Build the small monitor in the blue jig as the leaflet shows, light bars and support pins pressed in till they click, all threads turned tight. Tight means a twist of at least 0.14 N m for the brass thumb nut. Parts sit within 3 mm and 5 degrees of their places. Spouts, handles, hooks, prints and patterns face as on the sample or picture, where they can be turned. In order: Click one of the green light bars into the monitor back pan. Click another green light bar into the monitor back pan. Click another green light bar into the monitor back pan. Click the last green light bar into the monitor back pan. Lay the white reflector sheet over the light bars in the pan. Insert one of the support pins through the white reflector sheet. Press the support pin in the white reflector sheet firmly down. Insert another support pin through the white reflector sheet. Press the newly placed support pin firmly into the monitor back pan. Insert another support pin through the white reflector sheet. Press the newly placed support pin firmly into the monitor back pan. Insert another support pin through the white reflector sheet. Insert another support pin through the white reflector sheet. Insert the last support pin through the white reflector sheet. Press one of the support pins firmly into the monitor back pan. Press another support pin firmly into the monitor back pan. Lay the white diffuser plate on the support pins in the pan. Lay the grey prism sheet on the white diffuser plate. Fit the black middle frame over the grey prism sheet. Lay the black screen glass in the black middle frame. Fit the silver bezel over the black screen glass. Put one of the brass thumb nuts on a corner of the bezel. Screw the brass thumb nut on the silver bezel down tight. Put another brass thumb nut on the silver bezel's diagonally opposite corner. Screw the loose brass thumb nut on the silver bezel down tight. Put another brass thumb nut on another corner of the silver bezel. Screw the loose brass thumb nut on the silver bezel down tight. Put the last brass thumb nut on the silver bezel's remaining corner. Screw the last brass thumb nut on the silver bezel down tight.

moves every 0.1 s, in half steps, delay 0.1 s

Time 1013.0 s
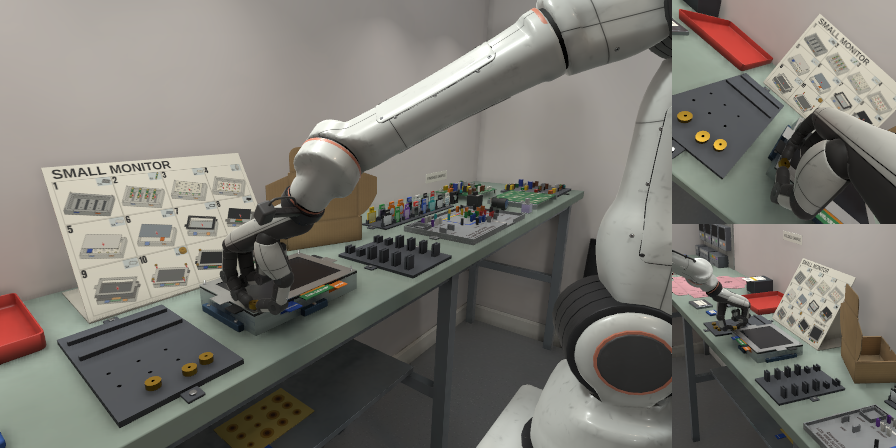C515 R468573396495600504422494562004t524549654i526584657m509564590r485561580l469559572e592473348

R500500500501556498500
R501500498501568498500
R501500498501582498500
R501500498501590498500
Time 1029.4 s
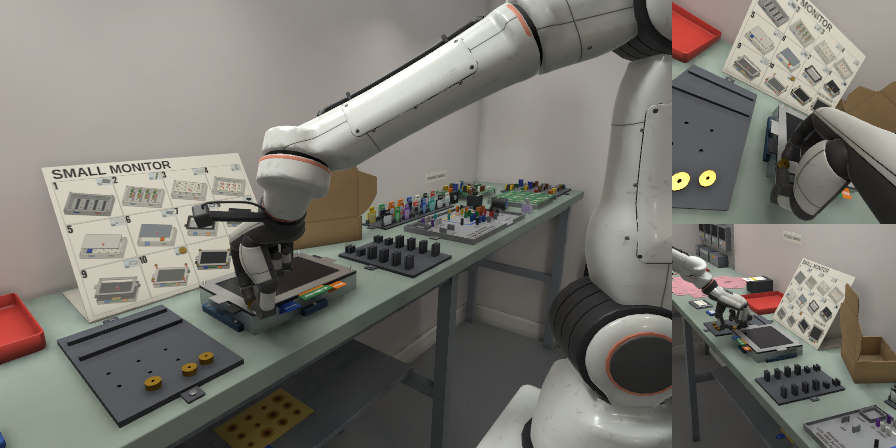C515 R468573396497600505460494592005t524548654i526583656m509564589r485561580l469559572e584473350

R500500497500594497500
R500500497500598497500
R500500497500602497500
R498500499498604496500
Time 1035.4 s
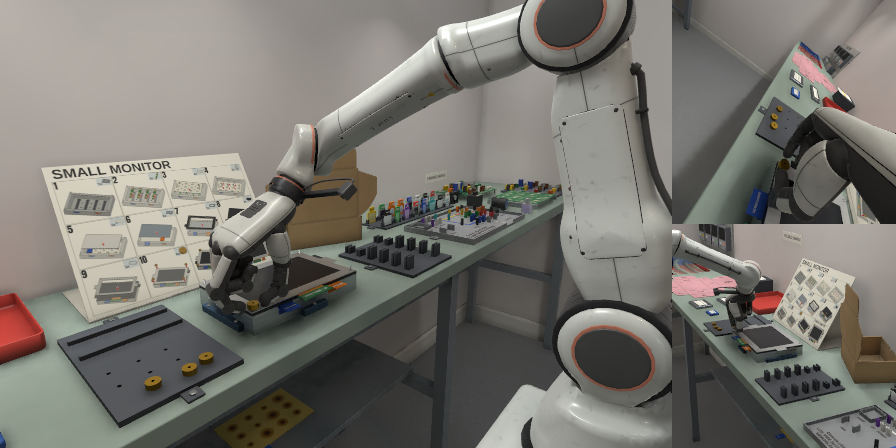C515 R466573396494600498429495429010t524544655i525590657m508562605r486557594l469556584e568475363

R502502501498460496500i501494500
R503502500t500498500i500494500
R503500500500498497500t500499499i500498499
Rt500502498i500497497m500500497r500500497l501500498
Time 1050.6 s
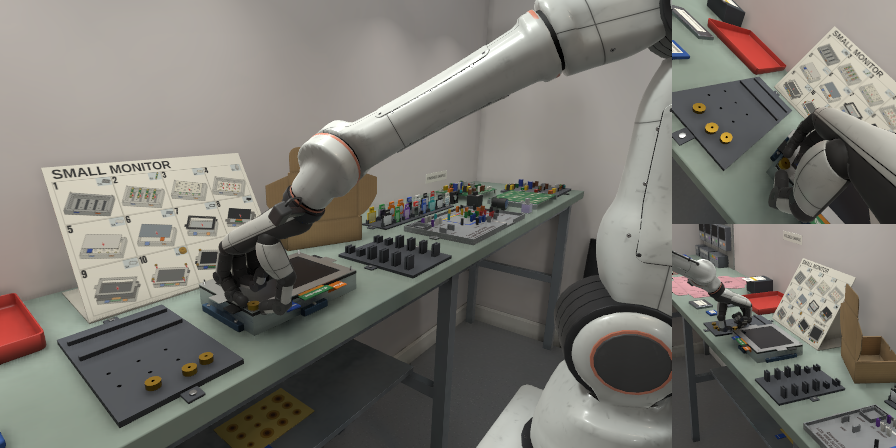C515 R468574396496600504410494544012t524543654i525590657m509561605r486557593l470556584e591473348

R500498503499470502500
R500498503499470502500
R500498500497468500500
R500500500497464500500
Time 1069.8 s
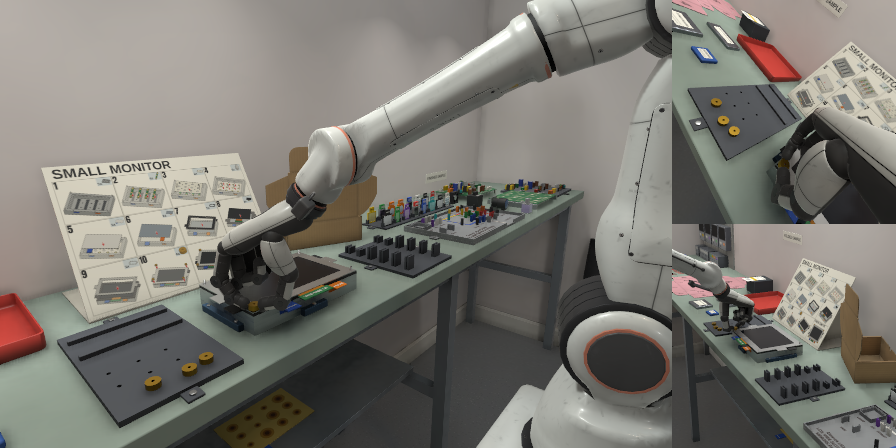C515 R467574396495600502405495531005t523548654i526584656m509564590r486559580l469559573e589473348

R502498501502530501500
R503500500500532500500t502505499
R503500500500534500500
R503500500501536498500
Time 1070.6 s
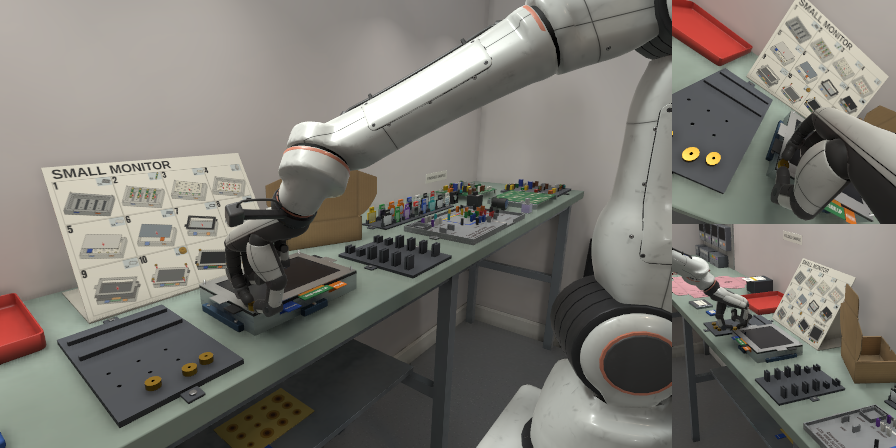C515 R468573396496600504433495574004t524549654i526583656m509564589r486561580l469559572e589473349

R501502498501580498500
R501502498501588498500
R500504497500594497500
R500504497500594497500
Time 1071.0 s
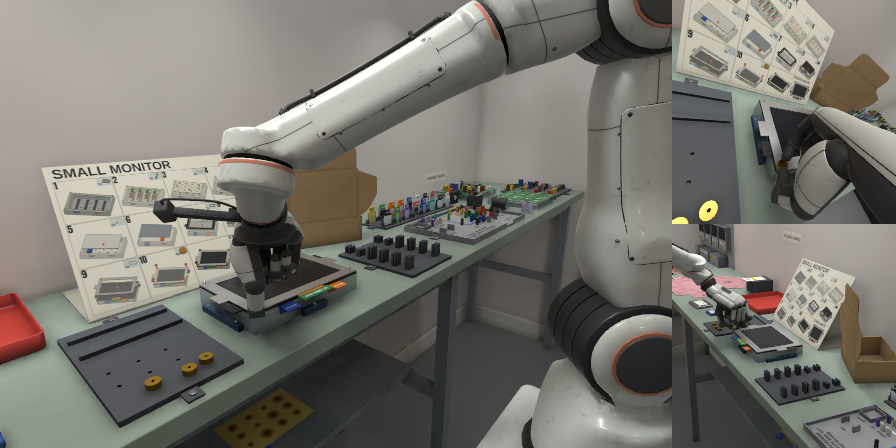C515 R468573396498600506494494600004t523548654i526582656m509564589r486561580l469559572e575473351

R500506497498584496500
R500506497498566496500
R502508497498536496500t504503499i500498500
Rm500499503r499500502l501499502
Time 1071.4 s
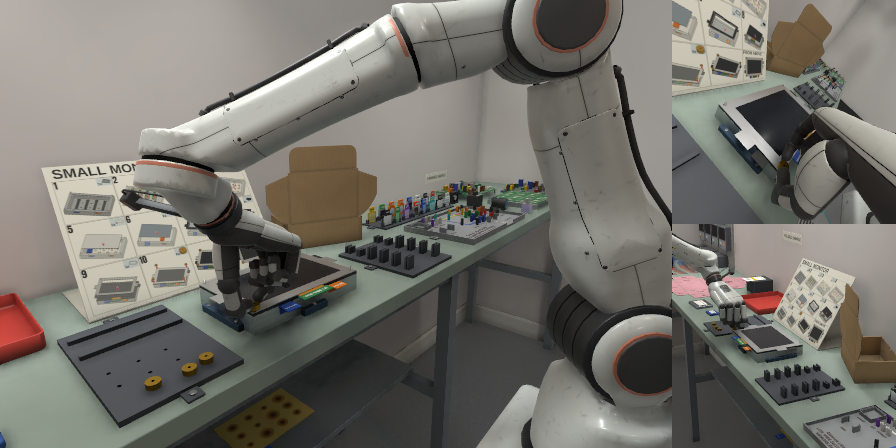C515 R467573396501600506547494588004t523548654i526583656m509564589r486561580l469559572e555478352

hold
hold
Rt502504499i500498500m500499502r500499502l500499502
R507506498497506498500t502504498m500499504r500499504l501499503
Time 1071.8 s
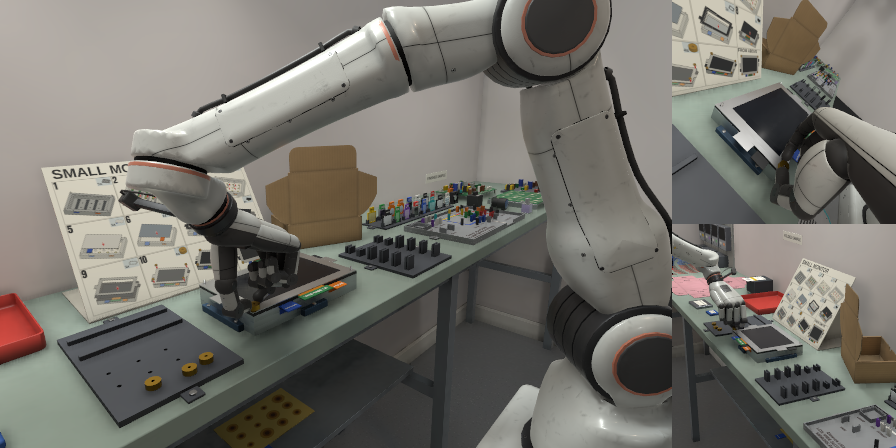C515 R467573396502600506549494587004t524548654i526583656m509563592r485560582l469558574e552478353

R507508498498524499500m500499505r500498505l501499504
R505508496498544499500m500500505r500499504l501499504
R502506497498560499500m500500504r500499503
R501506498496572499500t501504499i500497499
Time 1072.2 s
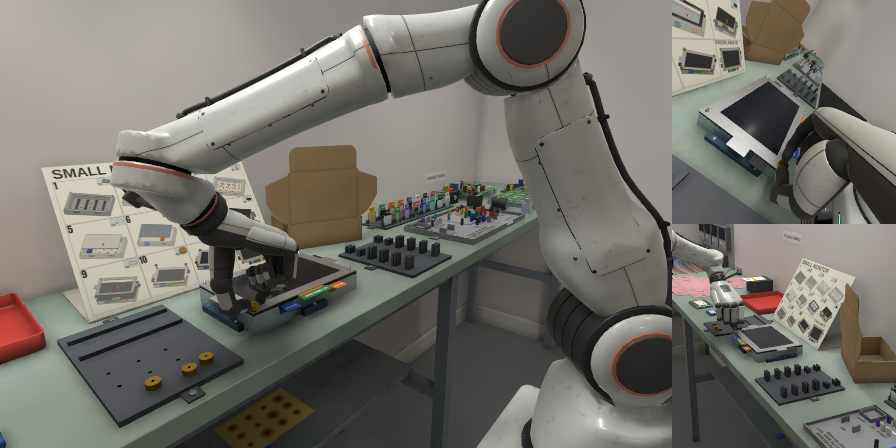C515 R468573395503600505568494573003t525548654i526583656m509562597r486558587l470557579e547480353

R501504498496578499500
R501506498496580499500
R501506498496578499500
R501506498496580499500
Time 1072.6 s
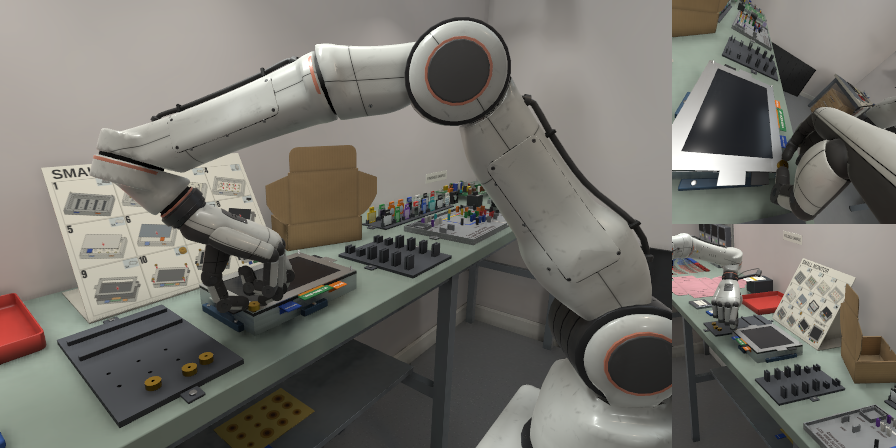C515 R468573395504600503597495524003t524548654i526583656m509562599r486558588l470556580e534488359

R500506500497578500500
R500506500497576500500
R502504501494568501500
R503504500494552501500t502503499i500497500m500500501r500500501l500500501
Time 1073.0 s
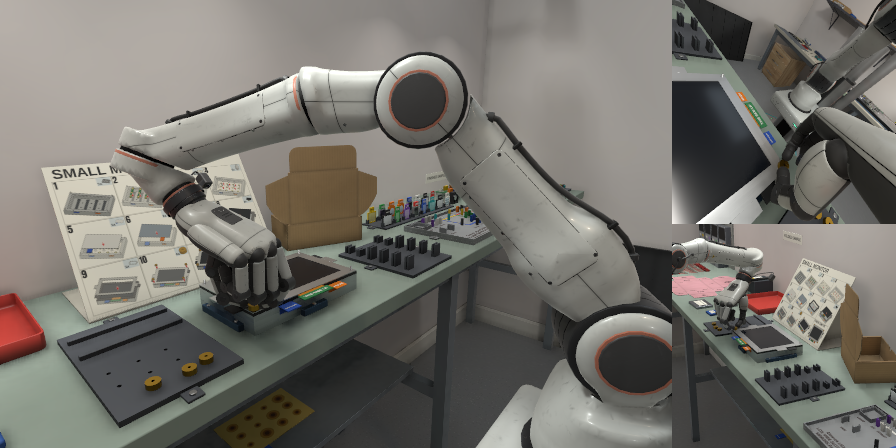C515 R467573395505600501594496467003t524548654i526583656m509562599r486558588l470556580e528494367

R501502498496530502500t500501499i500499500r500500501l500500501
Rt500500499i500501500m500500499r500500499l500500499
Rt500499500i500502500m500500499r500500499l500500499
Rt500498500i500502500
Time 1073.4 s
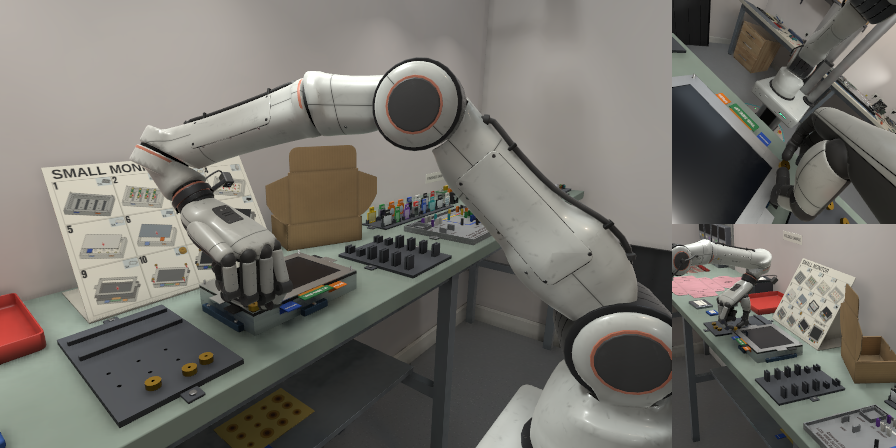C515 R468573395504600499587495450004t524548654i526584656m509562599r486558589l469556580e528495371

R501500498t500497500i500502500
Rt499496500i499503500
Rt500497500i499503500
Ri499503500m500500502r500500502l501500501
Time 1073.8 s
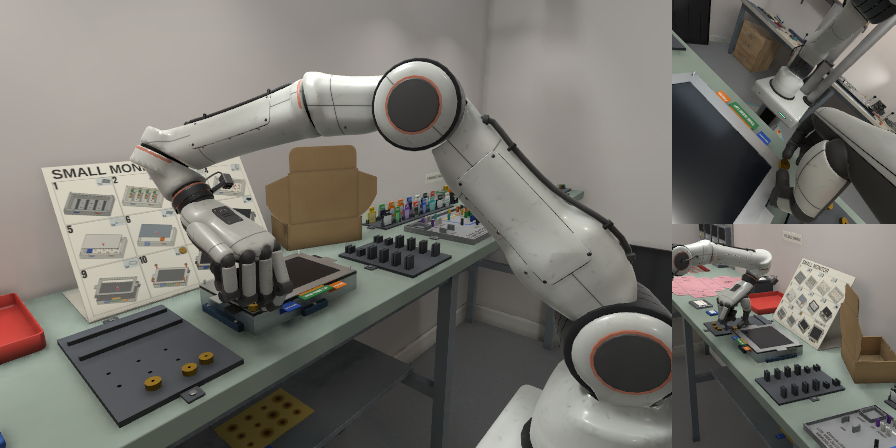C515 R467574395504600498587495451009t523544653i525587656m509562599r486558588l469556580e528495371

Rt501500501m500500503r500500503l501500502
R503498500500498500500m500500503l501499503
R503498500500478500500m500500503r500500503l500500502
R503498500500454500500m500500503r500500503l500500502
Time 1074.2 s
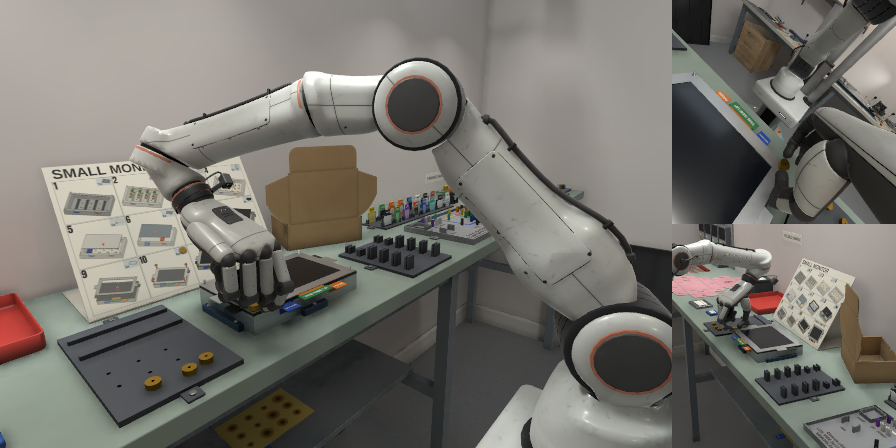C515 R467574395504600498587495451011t524543654i525590656m509561601r486558590l469556582e528495371

R504498498500432500500m500500503l501500502
R504498498500422500500t500503500i500498500m500501503r500499502
R504498498503428500500t500505500i500496500
R504498498503442500500
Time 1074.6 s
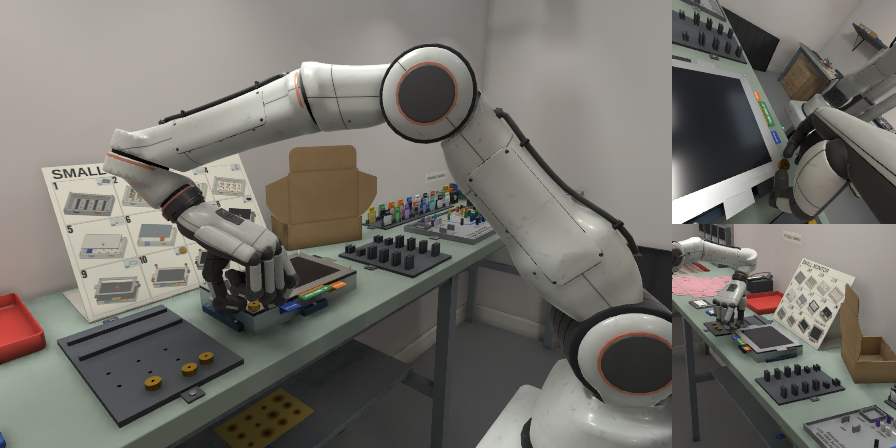C515 R468574395504600499600496502009t524545654i525589656m509562605r486557594l470556584e529493365

R503498500500466500500t500503500i500496500
R503498500t500498500i501496500
Rt500497500i501495500
Rt500499500i500499500
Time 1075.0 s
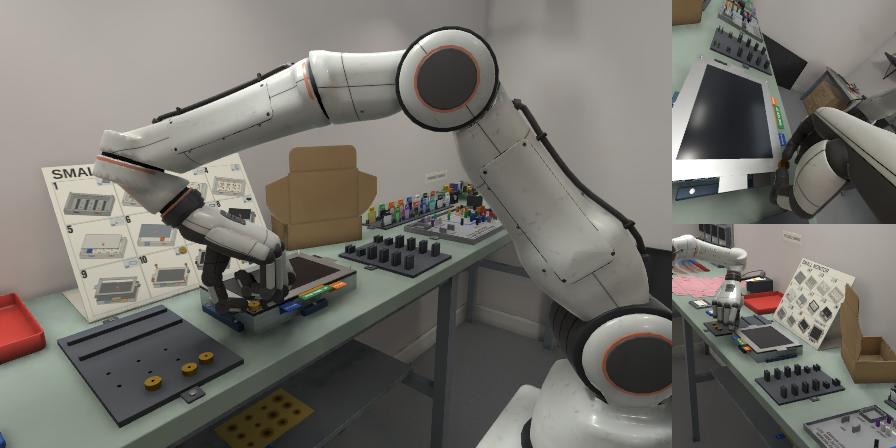C515 R468574395505600501597495523006t524546655i526584657m509562605r486557594l470556584e532490361

Rt501511496i501491495m500500498r500500497l500500498
Rt503522490i504482489m500499495r500500496l500500496
R503500500500506500500t504528485i506475484r500500496l501500496
R503498500500524500500t503526486m500500495r500500496l501501496
R502498501500544500500t503526487i503475485m500500495r500500496l501501496
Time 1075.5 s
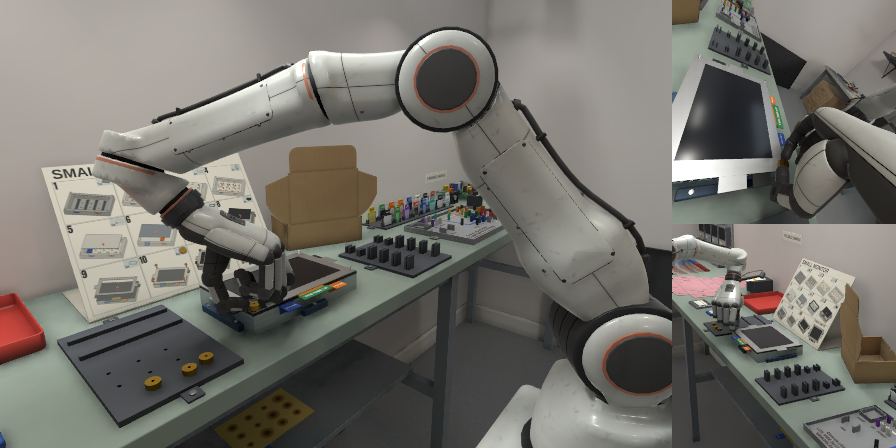C515 R468574395505600501597495522002t525550653i528583655m509562602r486557591l470556582e532490361

R502498501500562500500r500501496
R502500501500572500500t504522489i505478487m500500496r500501496l500501497
R502500501499568502500t505521490i504479488m500500496r500501496l500501497
R500500500499554502500t506523488i505477486m500500496r500501496l500501497
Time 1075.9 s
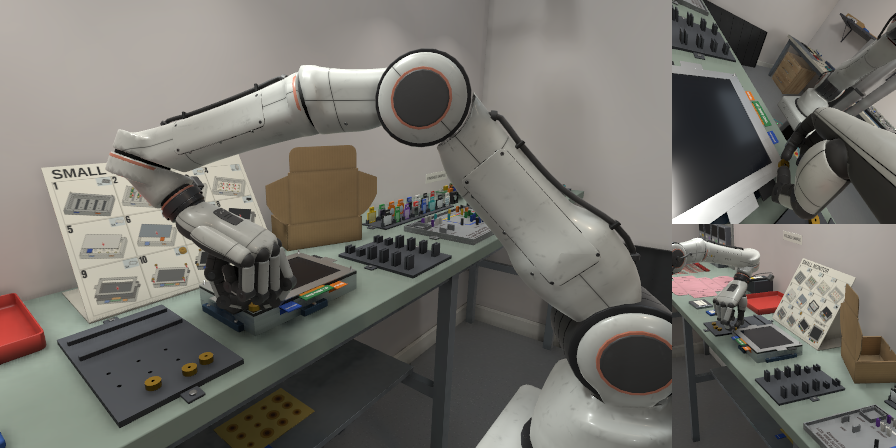C515 R468574395505600499597495478001t522550654i526583656m509562596r486557586l470557577e528494367

R500500500499530502500t506526486i505474484m500500496r500501496l500501497
R501500498499510502500m500501497
Rm500501497r499502498l500501498
Rm500502498l500501499
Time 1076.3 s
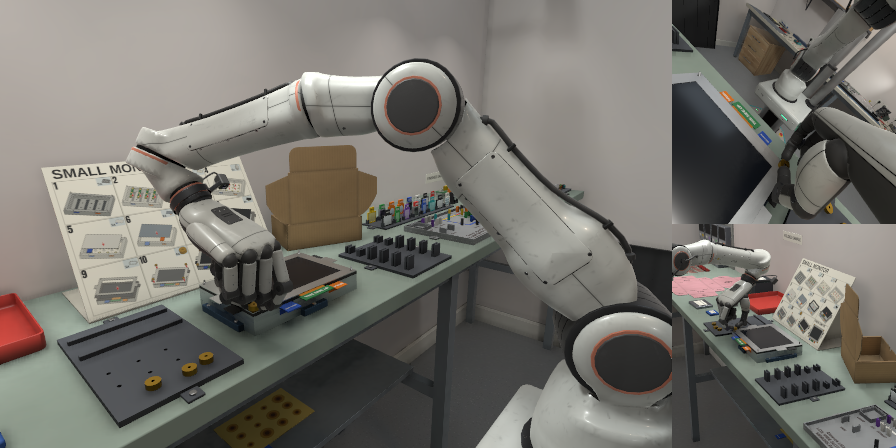C515 R467574395505600498589495454001t523550654i527583656m509562591r486558581l469558573e528495371

Rt504520490i502480488m500501499
R503500500500502503500t501507497i500493497m500500501r500499500
R504500501502498501500t499500500i499500500r501499501l500499501
R506498502500476500500t499498500i497502500m500499501
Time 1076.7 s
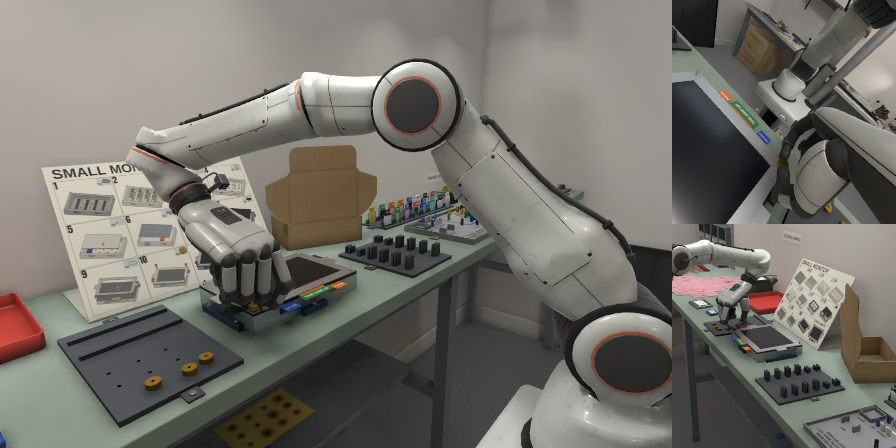C515 R467574394504600498588495454002t524550654i531582656m509563589r486559580l469559572e528495371

R504500498499450502500t500498500i499502500
R504500498500428503500t501498500i500502500
R506498499502418501500t502506499i498496499m499499514r499499512l502497511
R506496499501424498500t503518494i501485493m500499511r499499509l502498509
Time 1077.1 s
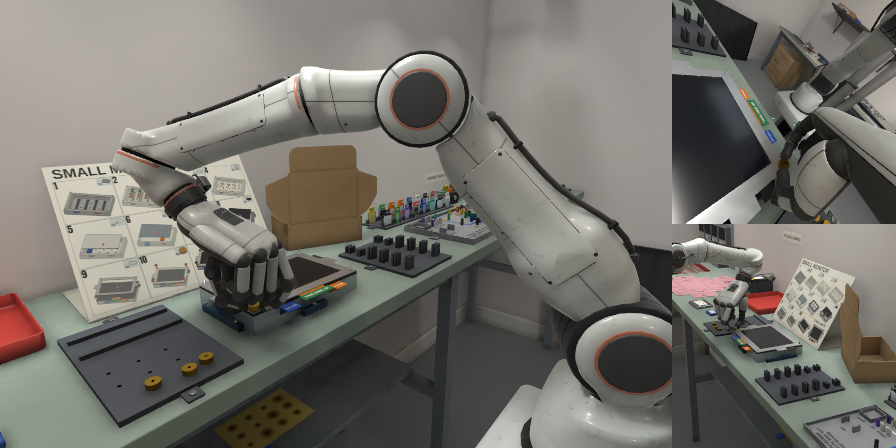C515 R468574394504600499599496485007t523546654i527585656m509563590r487559581l469558573e529493366

R503498500501438498500t504527487i503476486m500500505r499500504l501500504
R503498500503462500500t504529484i505474483m500500495r500500496l501501496
R503498500502492501500r500500496l501501497
R502498501500524500500t503527486m500500496r500501496l501501497
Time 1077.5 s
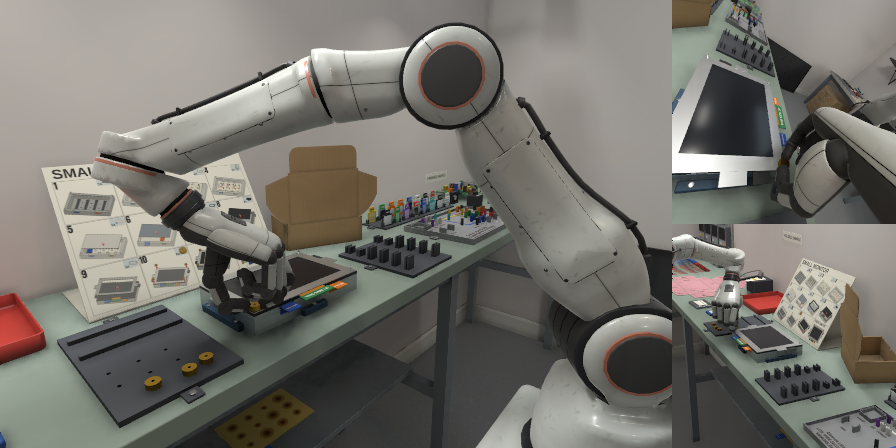C515 R468574394505600501596495529000t525551653i527583656m509562598r486558588l470557579e533489360

R502498501500548500500t503526486i505474484m500500496r500501496l500501497
R502498501500570500500m500500496r500501496
R503498500500582500500m500501496r500501496l500501497
R501498498500576500500
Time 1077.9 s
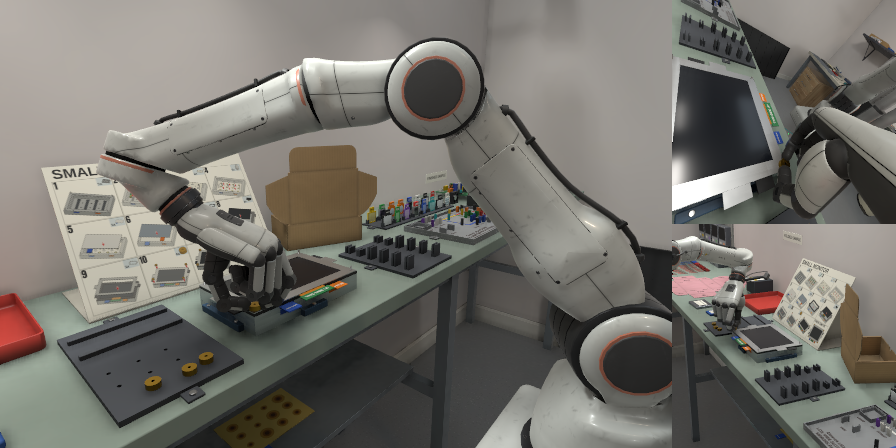C515 R468574395505600500600495497000t521551653i526583656m509561593r486558583l470558575e529493364

R501498498499560502500
R501498498499536502500m500502498r499502498l500501499
hold
hold
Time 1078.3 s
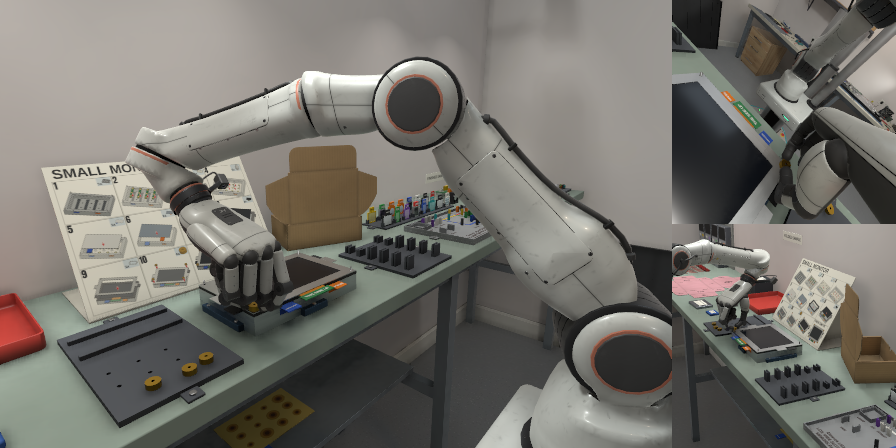C515 R467574395505600498589495454001t519551653i526583656m509563590r486560580l469559573e528495371

Rt507520491i504480489
Rt502507497i501493497
Rt500499500i499500500m500499501r500499500
R502498497t500499500i500501500
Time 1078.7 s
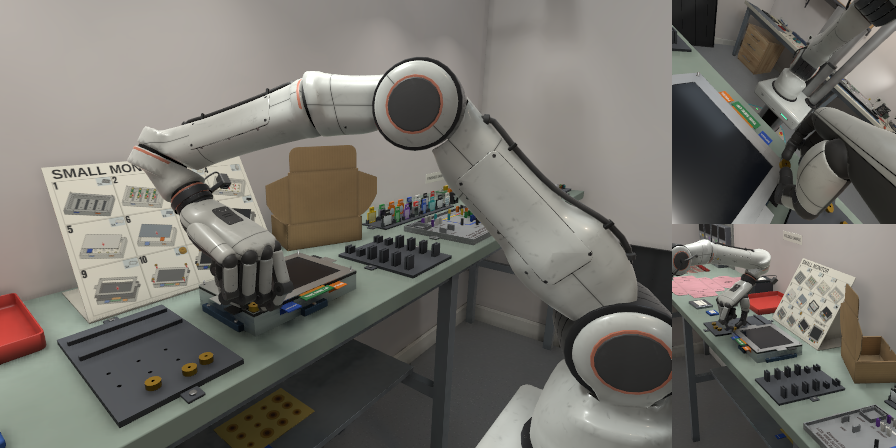C515 R468574395504600498588495453003t519550654i526584656m509564589r486561580l469560573e528495371

Rt501499500i500502500
Rt500499499i500502499
Rt501495500i499506499m500500502r500500502l500499502
Rt503492501i499507500m500499508r500499502l501498505
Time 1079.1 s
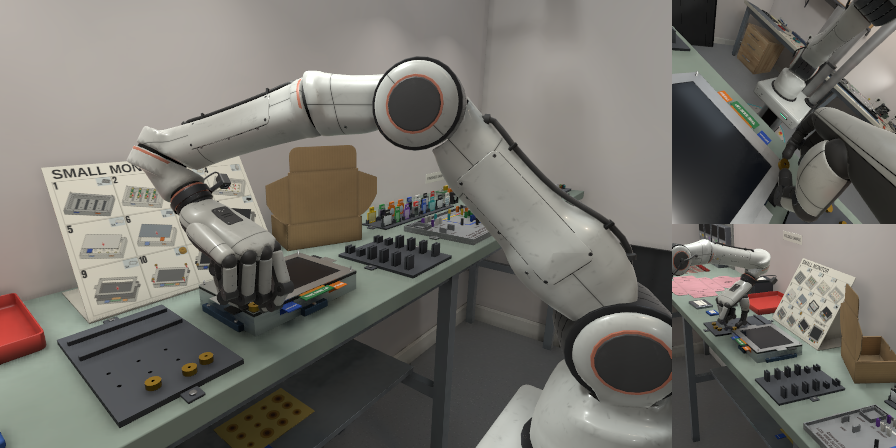C515 R467574394504600498588495453006t519548653i525587656m509563590r486560580l469560573e528495371

Rt504494501i499505500m500499508r500498508l501497507
Rt504497501i500501501m500500509r500499506l501499504
Rm500500508r500499504l501497505
R503494500t502500500r500500503l501498504
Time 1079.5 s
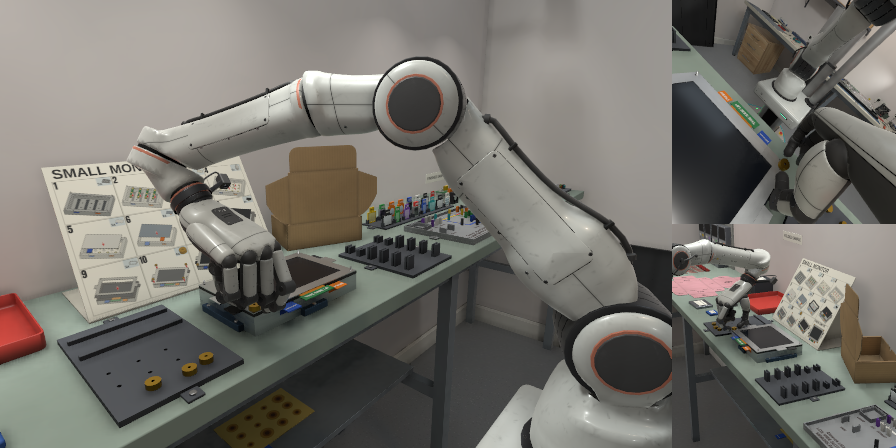C515 R467574394504600498588495453015t523541654i524592656m509562600r486558587l469557579e528495371

R501488498500498500500r500500503
R498482493500490500500m500500502r500500503l501500502
R493480485500480500500r500500503l500501502
R487484473500466500500r500500503
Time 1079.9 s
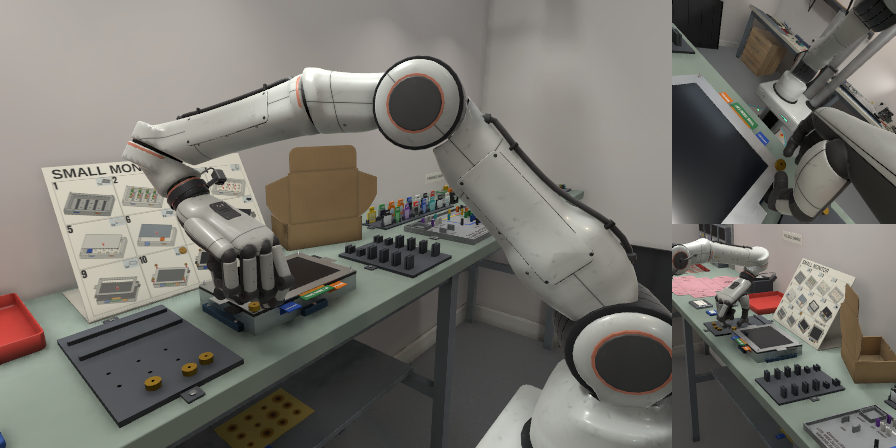C515 R467571393504600498591495458015t524541654i525592657m509562605r486557591l470555583e528495370

R483490465500454500500r500500503
R480496460500448500500
R478496459500444500500
R477496461502444501500
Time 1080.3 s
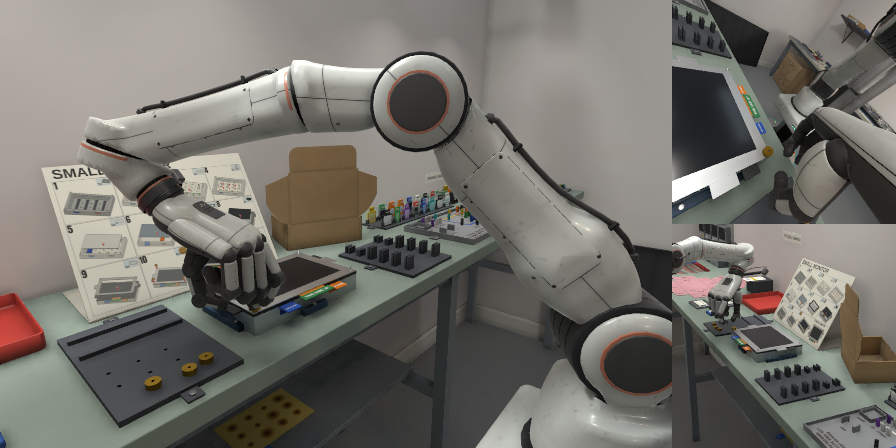C515 R462569386504600499600495493015t524541654i525592657m509562605r486557594l469556585e526495363

R480496460502446501500
R480498460502446501500
R480500460499446502500
R478500459499444502500
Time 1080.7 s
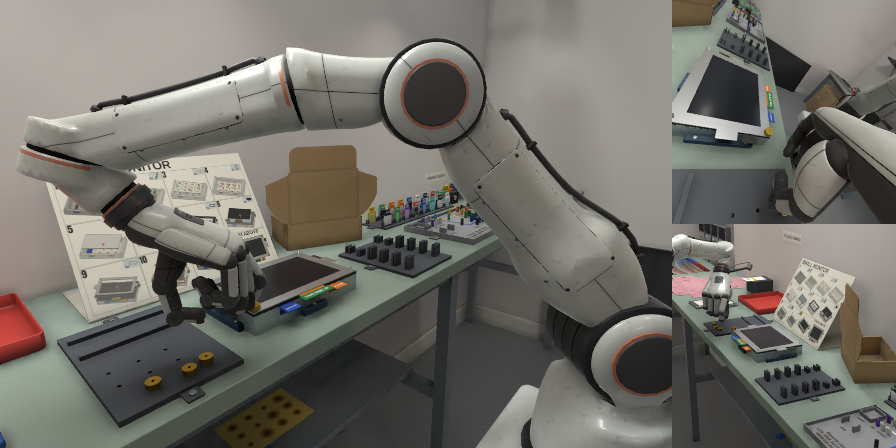C515 R457569377504600502594495534015t524541654i525592657m509562605r486557594l469556585e527494354

R478500459500446503500
R478502459500446503500
R480504460500446503500
R480504463499446502500
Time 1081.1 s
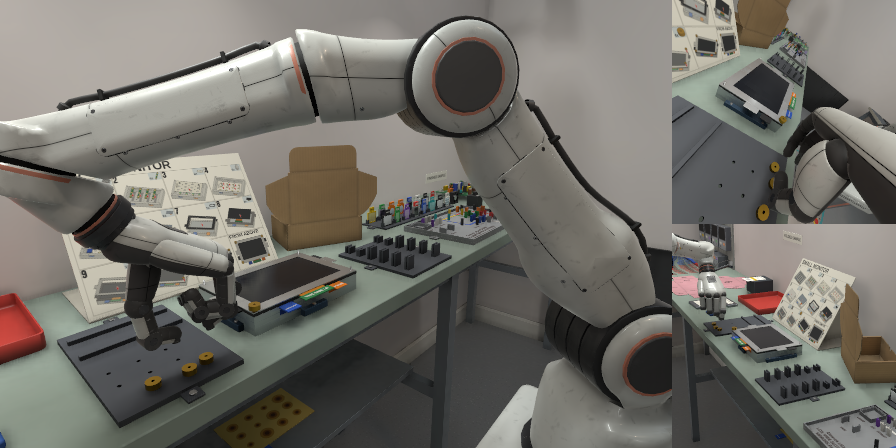C515 R451570368503600503571496570015t524541654i525592657m509562605r486557594l469556585e530491347

R478506462499446502500
R480508463500448503500
R483510465500452503500
R488506476499464502500
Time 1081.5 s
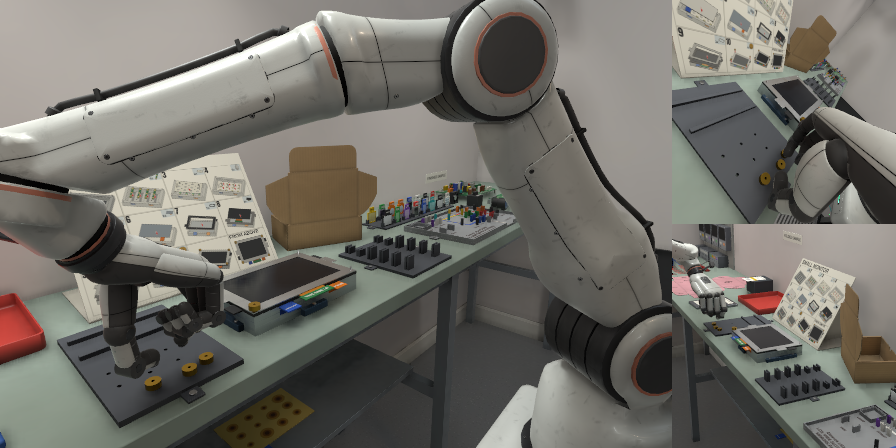C515 R446572360502600504537496593015t524541654i525592657m509562605r486557594l469556585e536487342

R492504487499478502500
R498500496499490502500
R503498500
hold
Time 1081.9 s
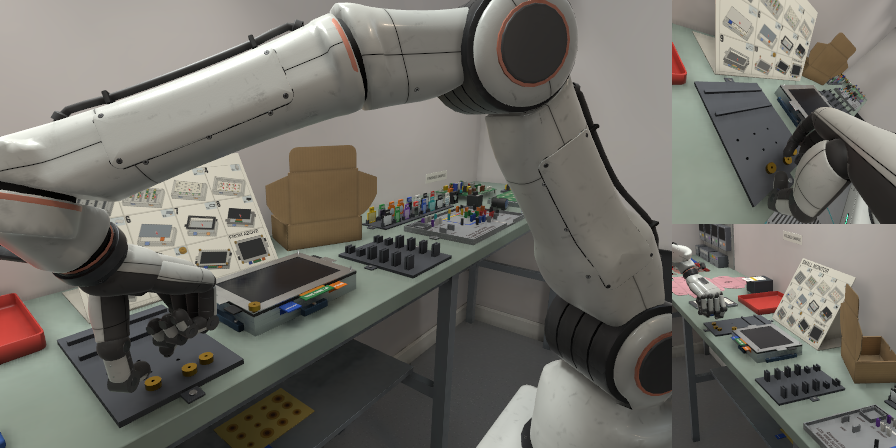C515 R444573357501600504523496597015t524541654i525592657m509562605r486557594l469556585e539485341

hold
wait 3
R500498503
hold
hold
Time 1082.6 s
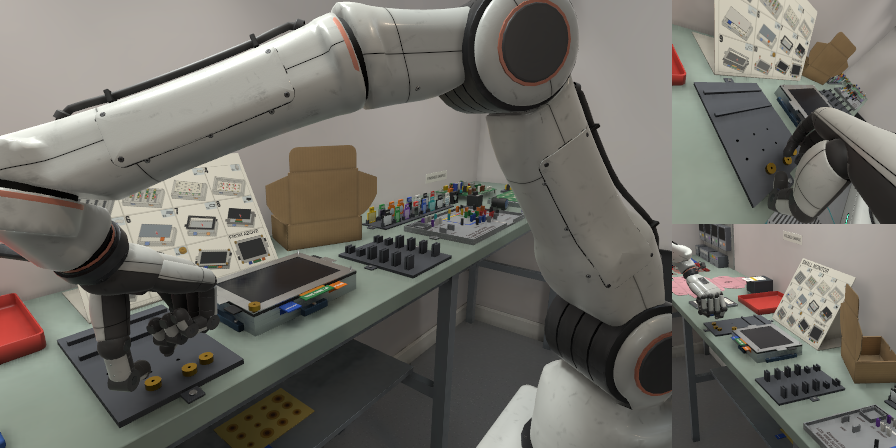C515 R444573357501600503523496597015t524541654i525592657m509562605r486557594l469556585e539485341

hold
R496522502500500503500
R492542504
R495540504
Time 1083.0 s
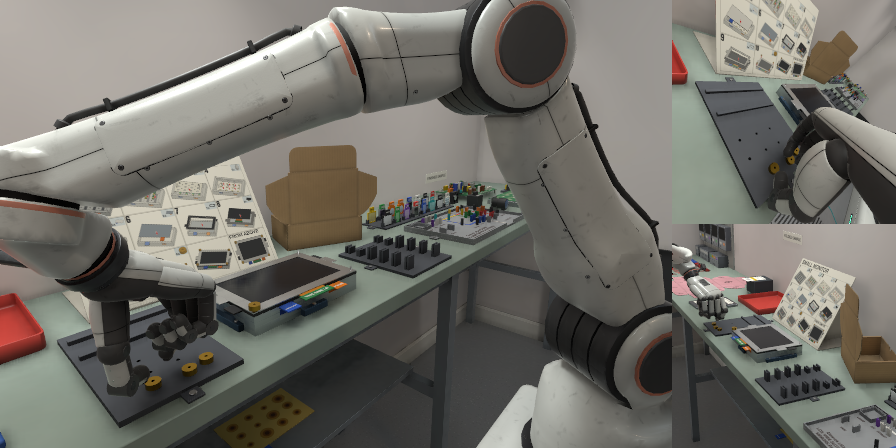C515 R443577357500600504523496597015t524541654i525592657m509562605r486557594l469556585e538486341

R499526502t500503500i500497499
R500514500t500505500i500495500
R503506500i500495500
R503502500i500495500
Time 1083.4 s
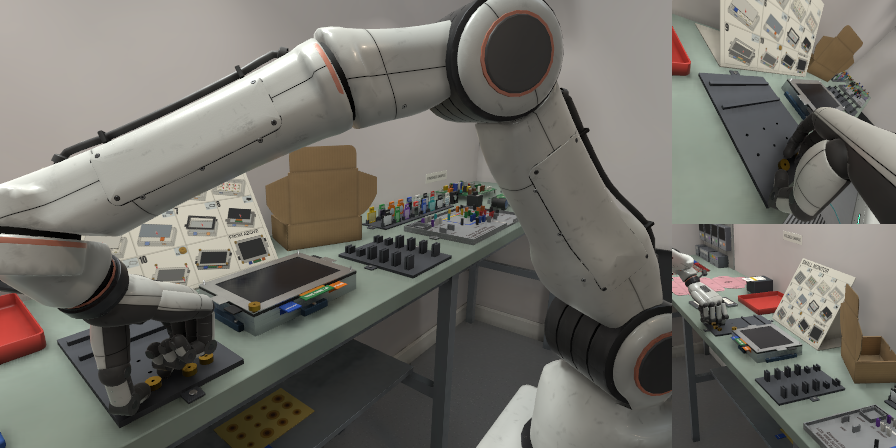C515 R442582358500600504523496597010t524544654i525589656m509562605r486557594l469556585e536487341

Rt500502500i501495500
hold
Rt500502501i501496501
Rt500499500i499500500
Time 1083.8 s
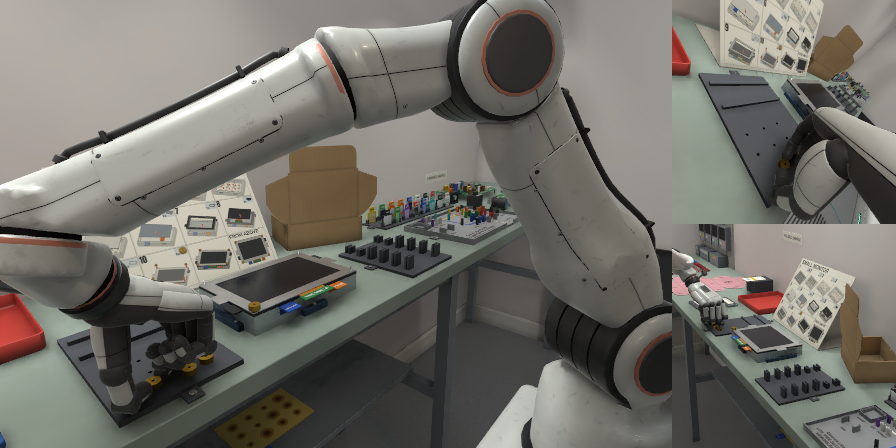C515 R442582358500600504523496597006t524546654i526584656m509562605r486557594l469556585e536487341

R502500501t500501499i500498499m500500497r500500497l501500498
R503496502500498500500t500502498m500499495r500500496l501501496
R504484508500494500500t501504499i501497499r500500496
R507470518500490500500m500500495r500500496l501501496
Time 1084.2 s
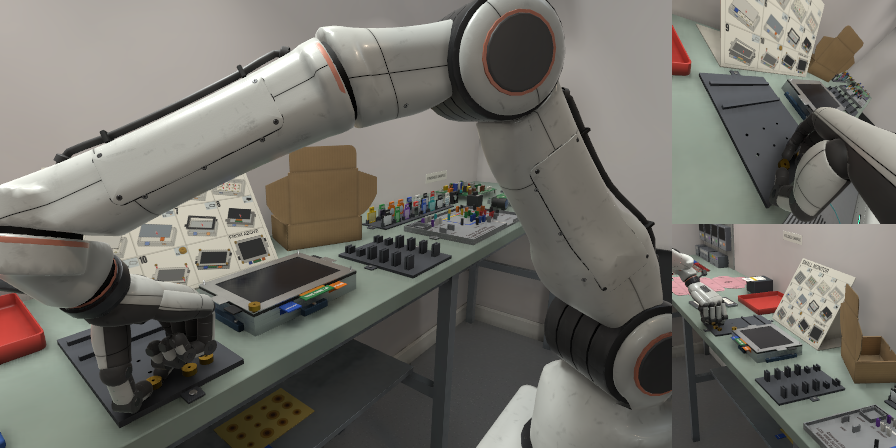C515 R442582358500600504522496598005t524547654i526583656m509561602r486557591l470556582e536487341

R516462539500478500500i500497499m500500495r500500496l501501497
R524460562499466502500i500496499r500500496l500501497
R531462582499458502500t500503499m500500496r500501496l500501497
R533468594500454500500m500501496r500501496l500501497
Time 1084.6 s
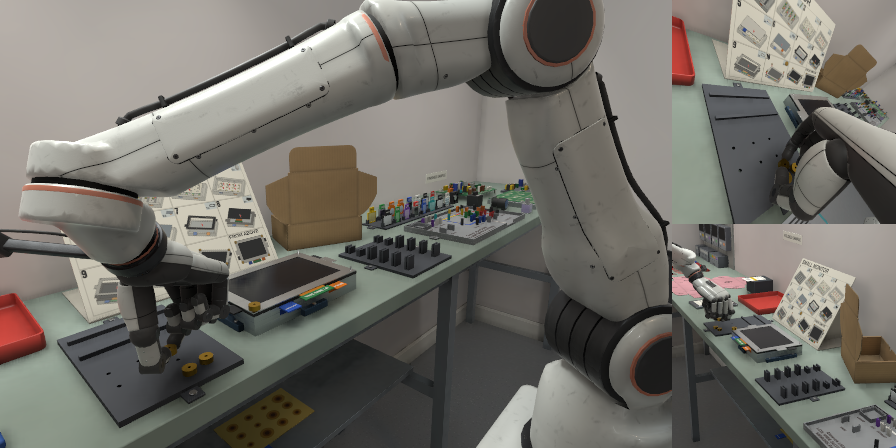C515 R446574368499600503502497600004t525547654i525583656m509561596r486557586l470558578e546481345

R535476595502452501500
R535480598502452501500m500501497r499501498l500500498
R537484599502452501500
R535486600502452501500m500501499r499502498l500500499
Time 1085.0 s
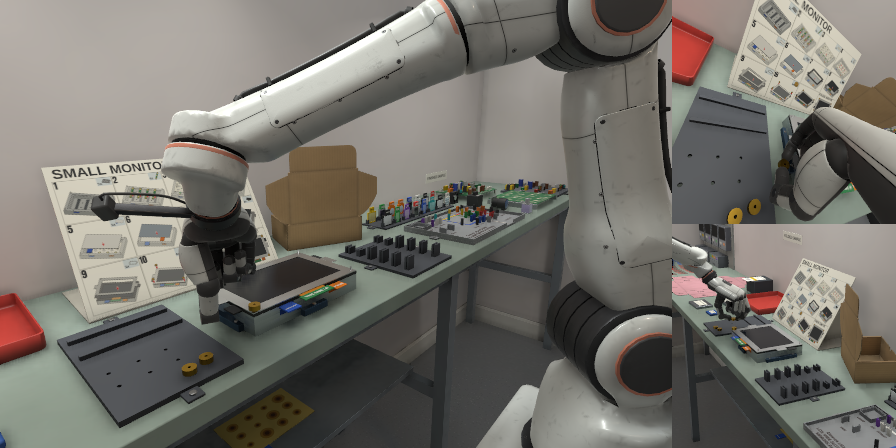C515 R453570389499600503466497594004t525547654i525583657m509563592r486559583l469558575e565475351

R535488598500454503500
R533490591500456503500
R528492580502462504500
R525492568502468504500
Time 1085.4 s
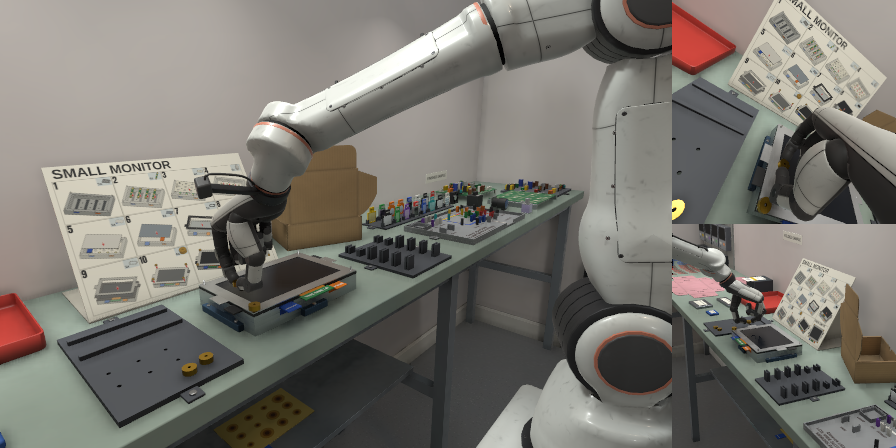C515 R460568410498600502436497576005t525547654i525583657m509563591r485560581l469558574e578473352

R522494561502472501500
R521494560502474501500
R520496557502474501500
R521496555502474501500
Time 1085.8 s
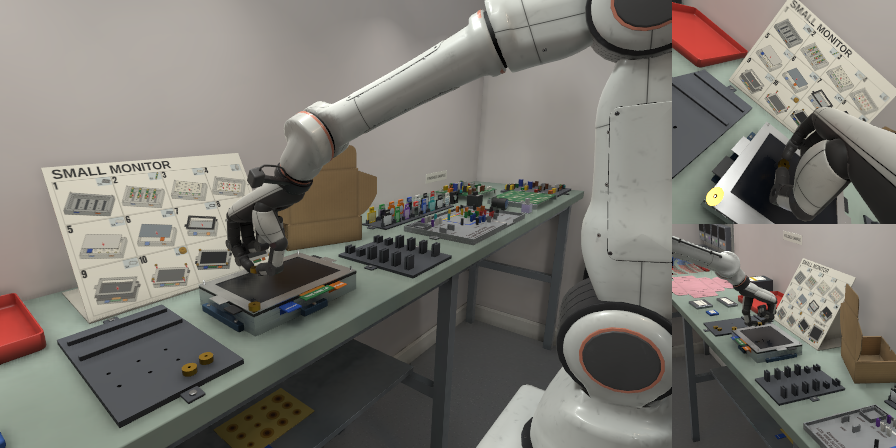C515 R464567423497600502420497560005t525547654i525583657m509563591r485560581l469558574e579473353

R521498555502474501500
R520498557500474500500
R519498559500472500500
R521500560502472501500
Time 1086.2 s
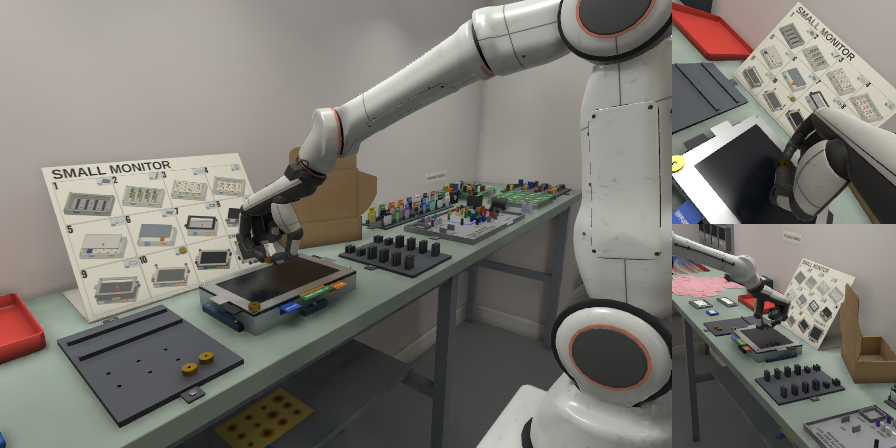C515 R469567435497600502410497543005t525547654i525583657m509563591r485560581l469558574e576473357

R523500564500470503500
R526500573499464502500
R529502583500460500500
R531506587500458500500
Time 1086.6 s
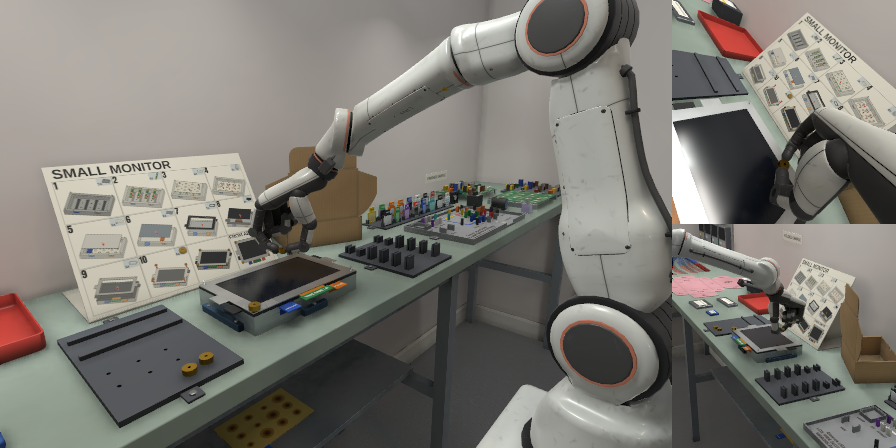C515 R474567450496600501402496519005t525547654i525583657m509563591r485560581l469558574e570475367

R530508584500458500500
R524508565500468500500
R516506539500480500500
R508502516
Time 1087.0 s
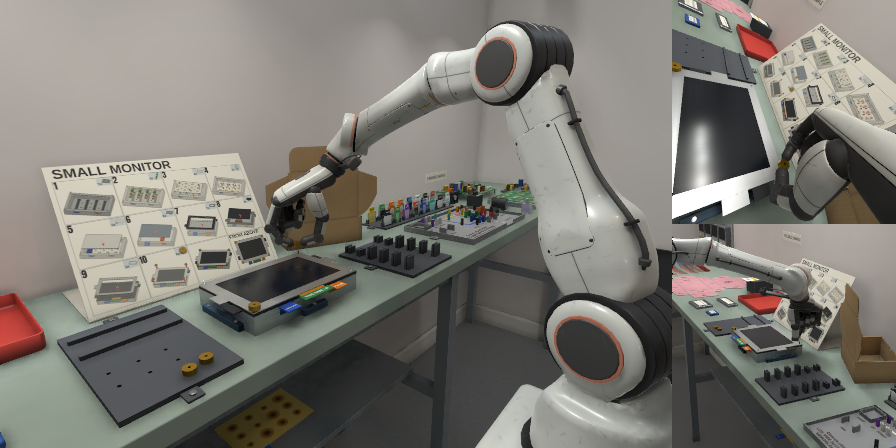C515 R479569466496600500400496492005t525547654i525583657m509563591r485560581l469558574e564482385

R502500504501498498500
hold
hold
hold
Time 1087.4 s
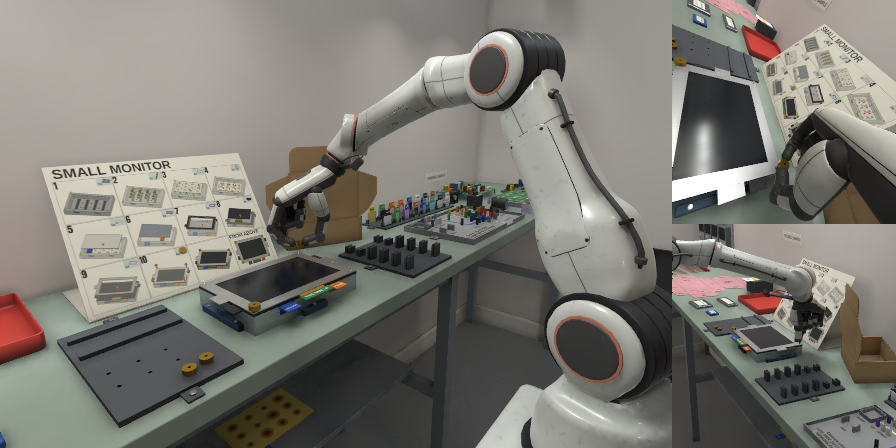C515 R479569468497600500401497489005t525547654i525583657m509563591r485560581l469558574e563484388

hold
R502498497
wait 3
R498506496
R498514496
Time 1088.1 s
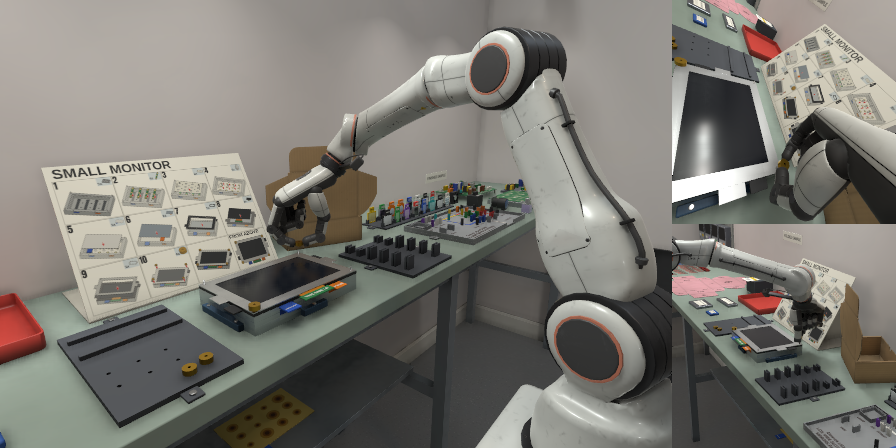C515 R480569467497600500401497489005t525547654i525583657m509563591r485560581l469558574e563484388

R498516496502500501500
R500512497
R501508498
hold
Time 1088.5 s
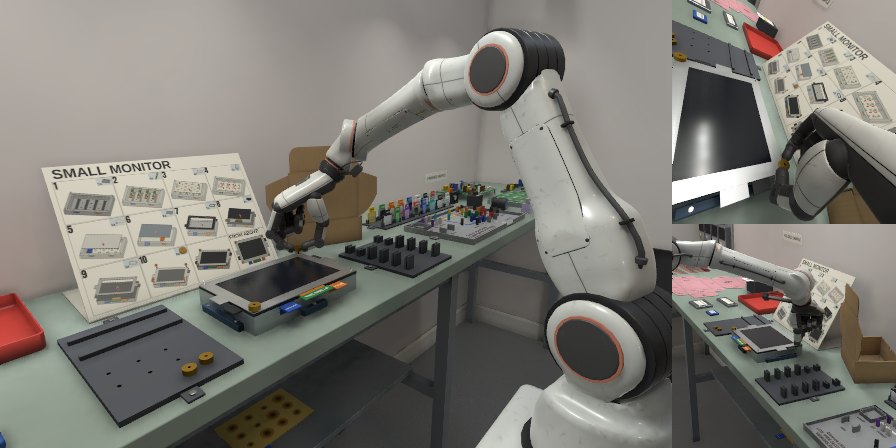C515 R479572467497600501401497489005t525547654i525583657m509563591r485560581l469558574e562484388

R501500498
R501500498
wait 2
R503500500500526503500t500505499i501495498
R506500499499552504500i501494497m500500499r500501499l500501499
